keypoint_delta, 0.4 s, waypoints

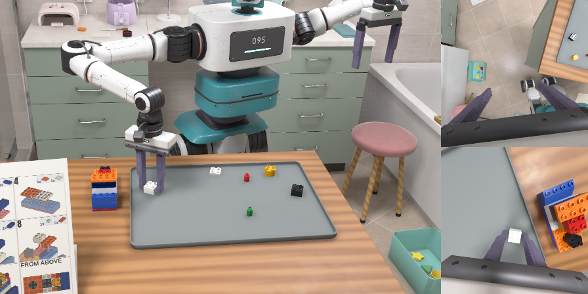R -154 815 1263, 0 100 0, -93 0 36, 44. L 501 541 1601, 0 100 0, -87 0 -49, 128. Base. Camera 838, 2 48 88, 100 -5 0

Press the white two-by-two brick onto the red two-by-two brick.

R500500500462501515536500486 L500500500
